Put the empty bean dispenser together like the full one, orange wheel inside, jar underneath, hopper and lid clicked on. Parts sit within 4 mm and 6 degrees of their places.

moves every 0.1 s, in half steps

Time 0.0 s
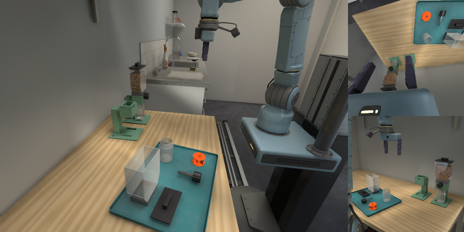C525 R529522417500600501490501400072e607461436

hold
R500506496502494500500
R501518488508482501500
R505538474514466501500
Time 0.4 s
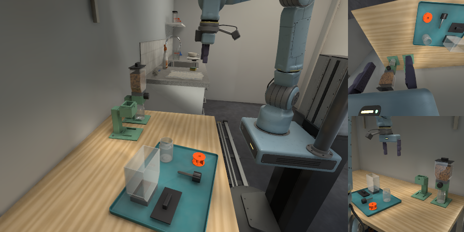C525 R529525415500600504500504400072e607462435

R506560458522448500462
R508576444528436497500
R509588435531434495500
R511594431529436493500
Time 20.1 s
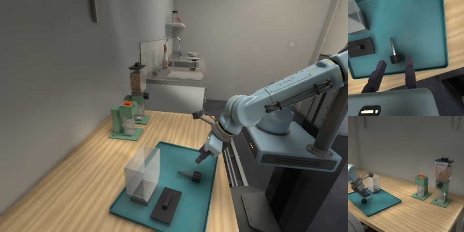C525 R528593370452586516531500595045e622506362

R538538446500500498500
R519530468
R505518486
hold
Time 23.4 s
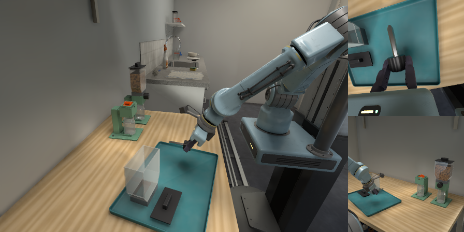C525 R515592386451587507526507596032e604496373

R453468590492492501500e416426612
R451472587492492501500e430448597
R451476587492494503500e439468582
R444478593492492503500e440478578
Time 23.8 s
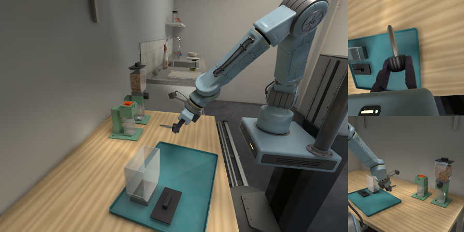C525 R505586405449586499521514597032e589484394

R438478598492490501500
R432480596490490503500
R427482589490492503500
R422486578490492503500
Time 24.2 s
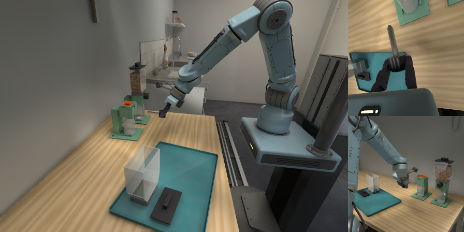C525 R489582426448585489515522596032e575483409

R430490559490492503500
R448494537492494501500
R468496519496496502500
hold
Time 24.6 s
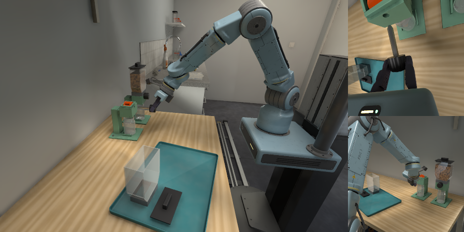C525 R479581433448583483511527596032e565487417

hold
R500500500
hold
hold
hold
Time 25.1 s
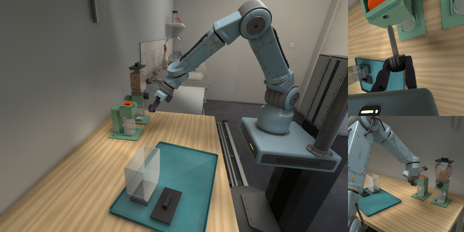C525 R479581433448583483511527596032e565487417

R496500500
R492500499
R484500500500498500500
R478500502
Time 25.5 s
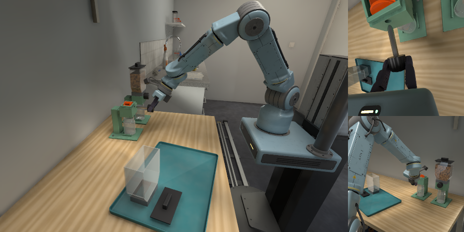C525 R476581433448583482510527596032e564488417

R470500501
R464500500
R457500504
R455500505
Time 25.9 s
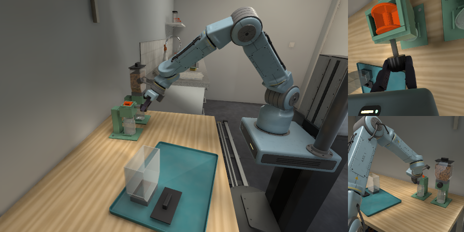C525 R468581434448583482510527596032e559492418

R459500504
R468500503
R480500502
R488500501
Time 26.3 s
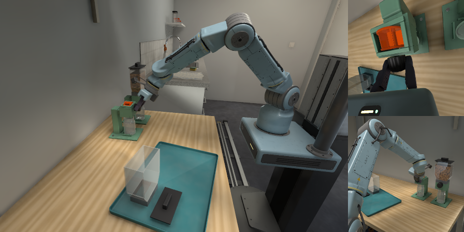C525 R462581435448583482510527596032e555497418

hold
hold
R498500500500500500511
hold
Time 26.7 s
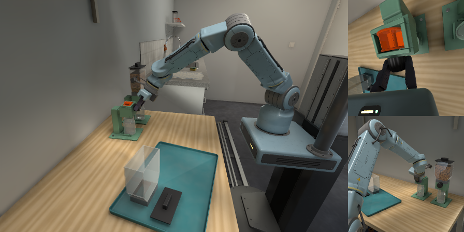C525 R461581435448583482510527596035e554497418

hold
R500500498
hold
hold
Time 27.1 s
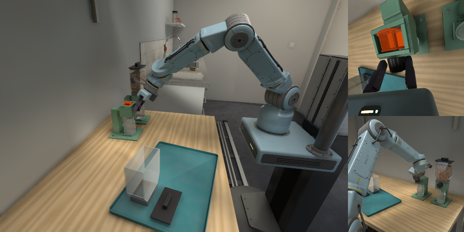C525 R461581435448583482510527596043e554497418

R500500504
R501500506
R507490509e506494497
R515476508
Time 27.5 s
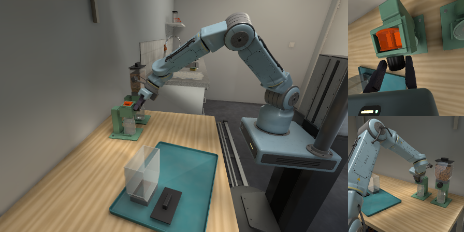C525 R462580436448583482510527596043e555497418

R530456503
R545442495
R553438471
R556444443500500500475
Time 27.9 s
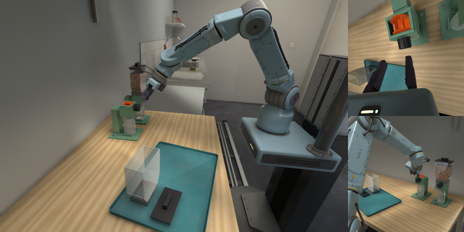C525 R472567432447583482510527596043e565487417

R553460419502502500500
R550474403504502500500
R545482392506504503500
R541486392509508507500
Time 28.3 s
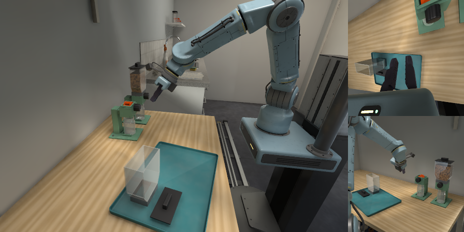C525 R483561410445583486512524596018e580481406

R539494391511510507500
R538498387511510507500
R534502389513510509500
R532506387515510510500
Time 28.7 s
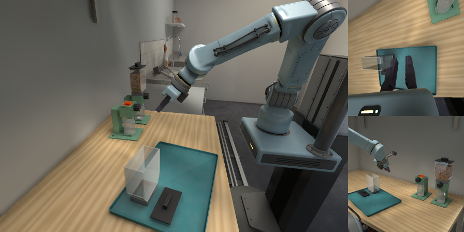C525 R491561386440580499518515597018e595487386

R530512386515510510500
R526520388515512512500
R516530401517514512500
R509540414517514512500
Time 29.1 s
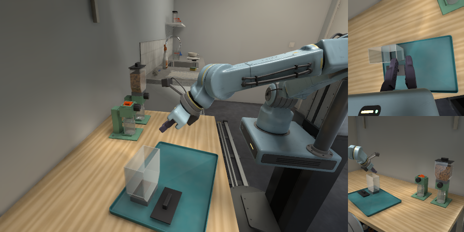C525 R495566363434574515526504596018e608508363

R502538442513512509500
R497528470509508507500
R495516487506504505500
hold
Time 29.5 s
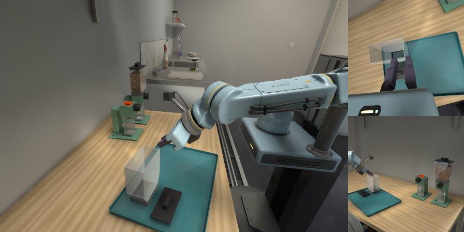C525 R495572357432569523531500595018e611524354

hold
hold
hold
R494508503
R485518509
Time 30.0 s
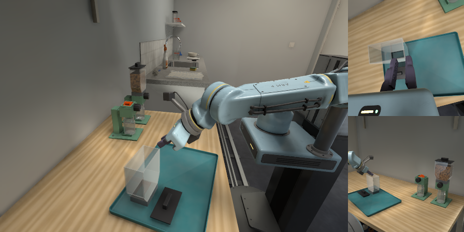C525 R494572357432569523531500595018e610525354

R471532513500500498500
R460542514
R457544510
R463536504
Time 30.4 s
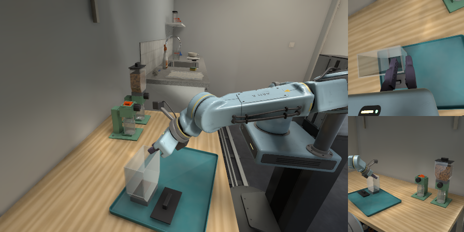C525 R487580360432570523531499595018e602529355

R476522502
R488512499
R496502498
hold
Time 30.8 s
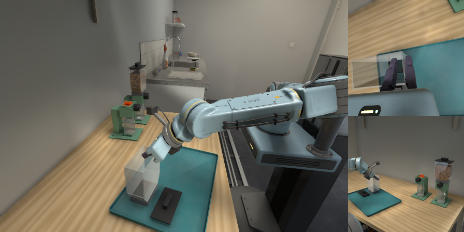C525 R483584360432570523531499595018e598532355

R498500500500500500482
R500500500
hold
hold
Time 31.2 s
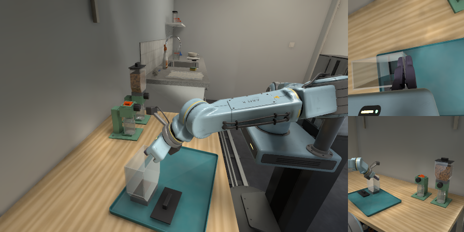C525 R483584360432570523531499595003e598532355

hold
hold
hold
hold
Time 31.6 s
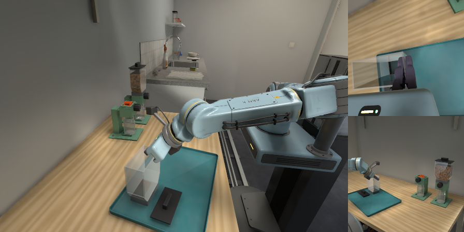C525 R483584360432570523531499595002e598532355

R500488500
R500472504500498500500
R496448518500496500500
R492426535500494500500
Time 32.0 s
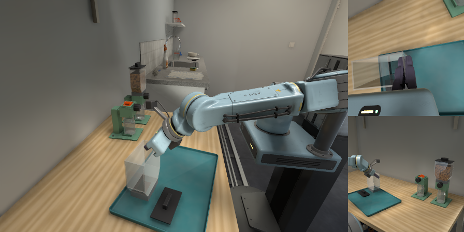C525 R483578361432570522530499595002e598528356

R486414557498492500500
R482412577498490500500
R478418592500490500500
R476428598500492502500
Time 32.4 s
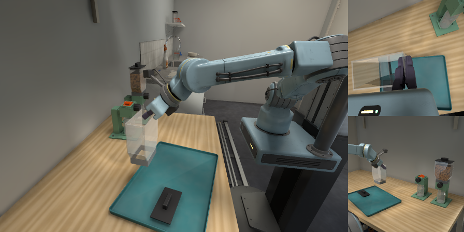C525 R479559377431570517523499597002e595509366

R473434602500492502500
R471440608500492500500
R469446609498492500500
R466452611498492500500
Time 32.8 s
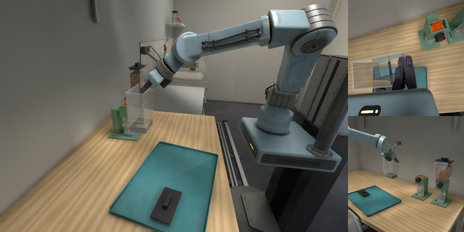C525 R473546400429570512517500599002e588493383

R464458613500492500500
R460464613500492500500
R456472612
R453478610498498502500
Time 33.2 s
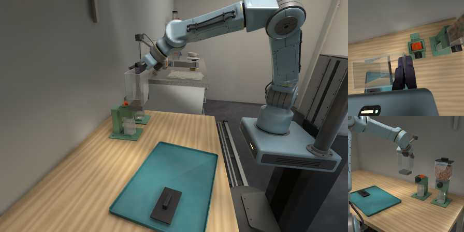C525 R464538425429570508511500599002e578485401

R446492599500498502500
R441502588
R449510561
R466510535
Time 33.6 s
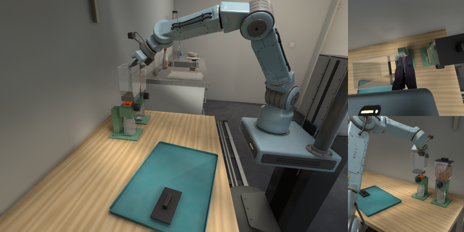C525 R452538444429570507511500599002e566488414

R485506512
R496502504
hold
hold
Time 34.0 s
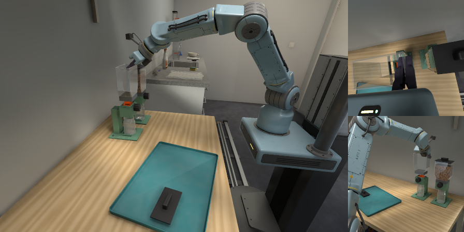C525 R450539446428569507510500599002e563489415

hold
R496504500500500498500
R494510499
R492518501500500498500
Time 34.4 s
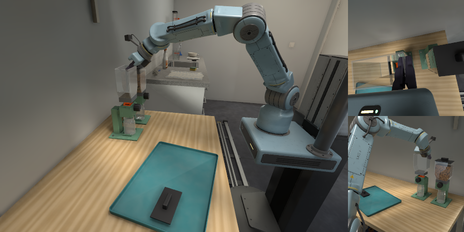C525 R449541446429570508511500599002e562490415

R494522501
R494526499
R498526498
R500516500
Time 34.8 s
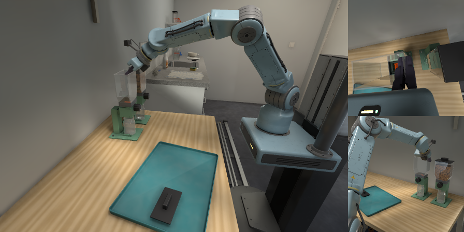C525 R449546446430571507510500599002e560492415

R500512500
hold
hold
hold
R496510498
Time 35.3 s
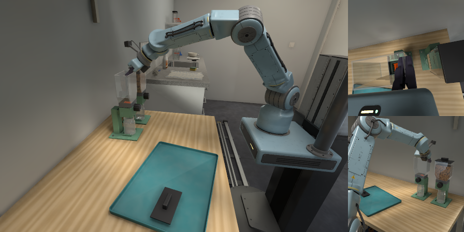C525 R449546446429570507510500599002e560492416

R494518497
R490526497
R488534497
R486536495
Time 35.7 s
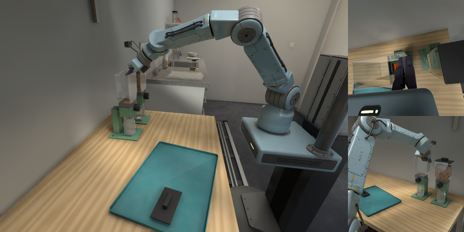C525 R449546446429570507510501599002e560492416

hold
R488528497
R492518497
R494506499
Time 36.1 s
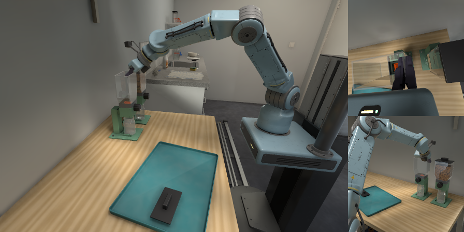C525 R449546446429570507510500599002e560492415

R498498500
R498496500
hold
hold
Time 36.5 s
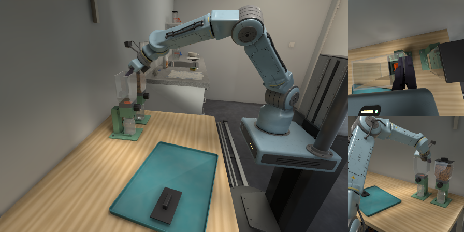C525 R449546446429570507510500599002e561492415

R498496500498500498510
R498496500498500498509
hold
hold
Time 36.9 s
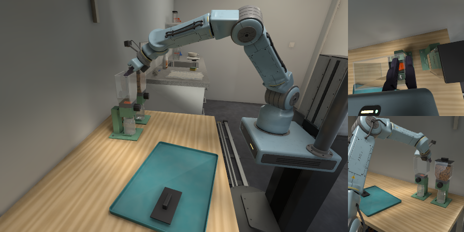C525 R449546446429570507510500599015e560492416

hold
hold
R502500504
R503500508
R511492507
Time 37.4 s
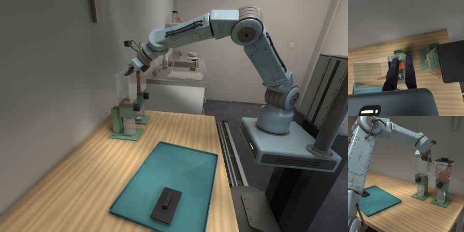C525 R449546447430571507510500599015e560492416

R520480500
R539464492500502498500
R558456484
R568464463499506494500
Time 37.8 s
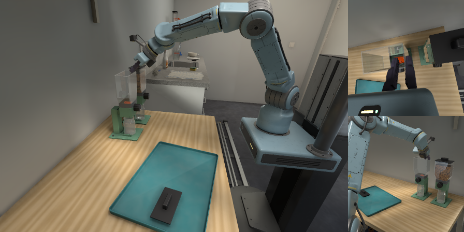C525 R457539445430571508511500599015e569485414

R572482441497508490540
R569508417497510488540
R564524406497510488540
R557536399497508488536
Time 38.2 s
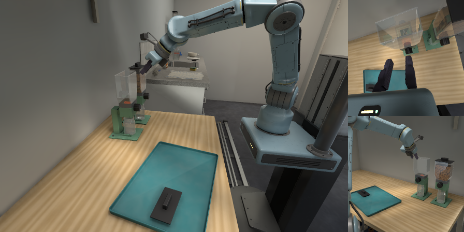C525 R472539429437577510517501598035e582483401

R555542397497508490500
R553546397499508490500
R551548397499506490500
R547550398499506492500
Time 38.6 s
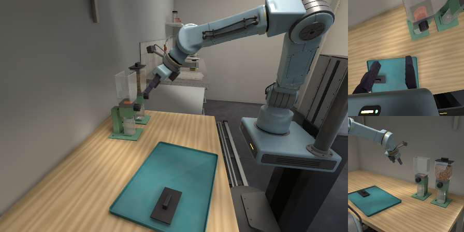C525 R484549406443581512523501597059e592488386

R544550400499506492500
R545554398499506492500
R544554400499506492500
R542556400499506494500
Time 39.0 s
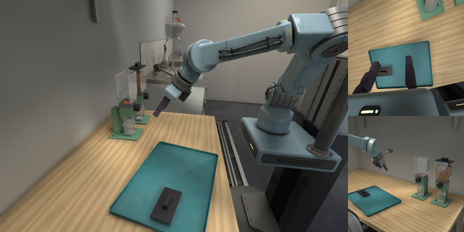C525 R494560384449585514528500596059e600498373

R540558400499506494500
R540562402499504494500
R538564403498502496500
R534566405
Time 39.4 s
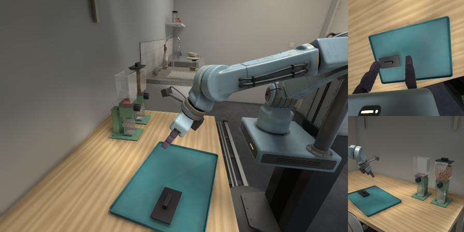C525 R502573362453587516531500595059e606510362

R531570409
R525574416
R520576428
R509560453
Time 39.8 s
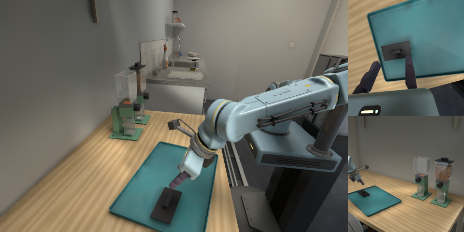C525 R508589344453587516531500595059e609524355

R505542474
R501520490
hold
R500500500
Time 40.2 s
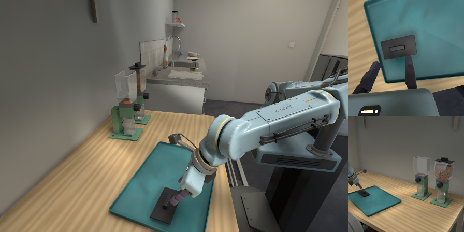C525 R508595341453587516531500595059e609528353

hold
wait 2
R494508503
R489520505500502500500
R481536508
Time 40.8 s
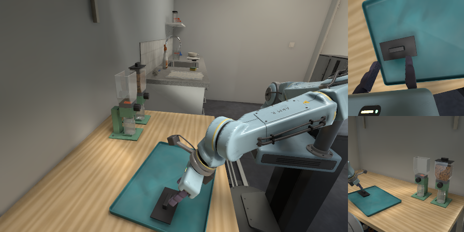C525 R507597341453587516532500595059e608529353

R475546509
R473546507
R476540502
R484526498
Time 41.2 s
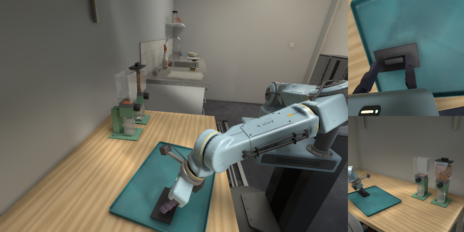C525 R502607343453587516532500595059e602536353

R492514497
R498504498
hold
R500500500500500500460
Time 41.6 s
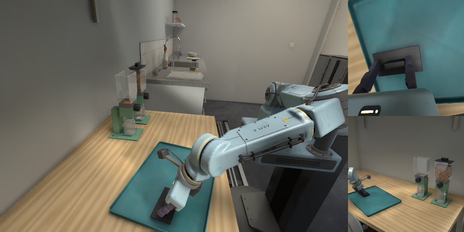C525 R501609342453587516532500595059e601537353

R500500500500500500460
R500500500500500500460
R500500500500500500460
R500500500500500500490
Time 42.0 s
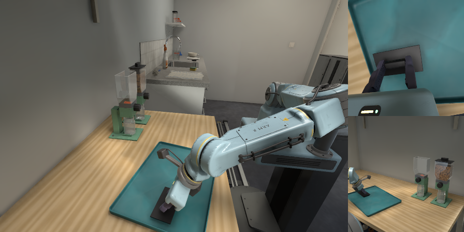C525 R501609342453587516532500595043e601537353

R500500500500500500490
R500500500500500500490
hold
hold
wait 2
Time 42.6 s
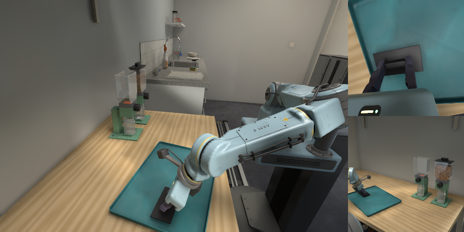C525 R501609342453587516532500595043e601537353

R500490500
R500474504
R496448516500496500500e501456512
R491424529500494500500e500434520
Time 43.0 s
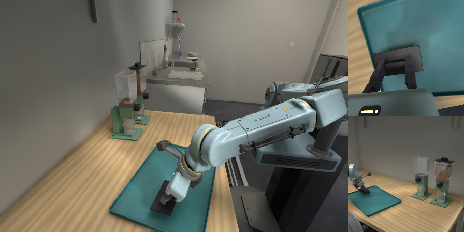C525 R500600344452587515530500595043e601533354

R485410549500492500500
R480406562500492500500
R476408574500492500500
R474412582500492500500
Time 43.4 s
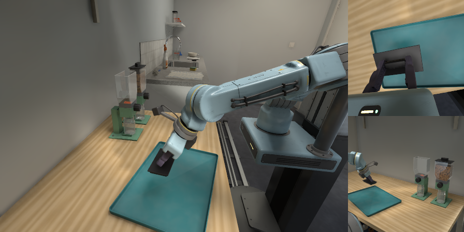C525 R496580359452587512524500597043e600515361

R473418586500494500500
R471420587500494500500
R471422589500494500500
R469424591502494500500
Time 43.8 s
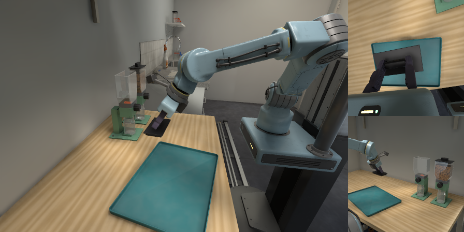C525 R490563378451587509519500598043e595500372

R466428593502494498500
R466432593500494498500
R464434597500494500500
R462436599500492500500
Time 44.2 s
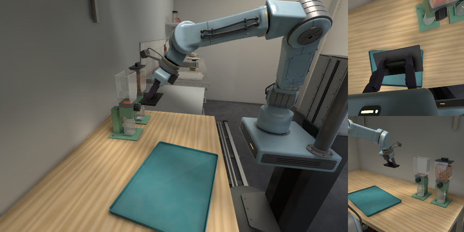C525 R482547399451587507514500599043e588490386

R458440596500494500500
R458444598500496500500
R454450598
R448454599
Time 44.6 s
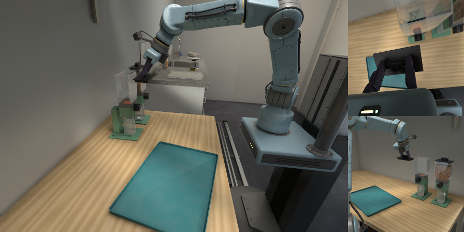C525 R472536421451587505511500599043e579485400

R440466592
R437478580
R448492557500498502500
R462498532
